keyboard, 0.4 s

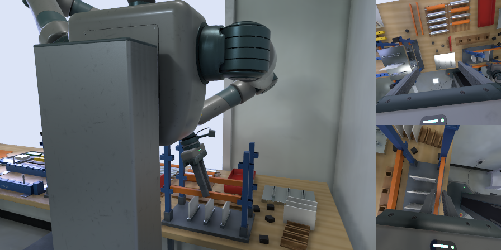R 66 386 856, 31 94 -13, -36 -1 -93, 25. L -270 32 1175, 0 100 0, 93 0 -36, 128. Base. Camera 1342, 0 17 99, 100 0 0

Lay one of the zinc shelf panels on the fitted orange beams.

R> d18 r66 w25 i1 e19 j1 z4
